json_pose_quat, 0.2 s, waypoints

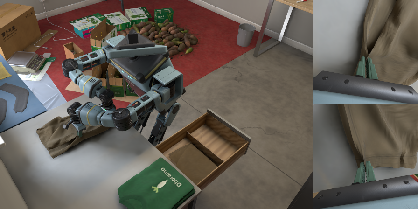R 320 -2 220, 0 0 -100, -2 -100 0, 6. L 540 -8 234, 4 -1 -100, -2 -100 1, 6. Base. Camera 962 1162 1558, -50 -55 -68, -75 66 2
{"right": {"position": [0.320, -0.002, 0.220], "rotation": [0.001, -1.000, 0.009, -0.002], "gripper": 0.006}, "left": {"position": [0.540, -0.008, 0.234], "rotation": [0.003, 1.000, -0.011, 0.021], "gripper": 0.006}, "base": [0.000, 0.000, 0.000]}

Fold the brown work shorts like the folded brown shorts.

{"right": {"position": [0.320, 0.008, 0.228], "rotation": [0.001, -1.000, 0.009, -0.001], "gripper": 0.000}, "left": {"position": [0.540, 0.002, 0.234], "gripper": 0.008}}
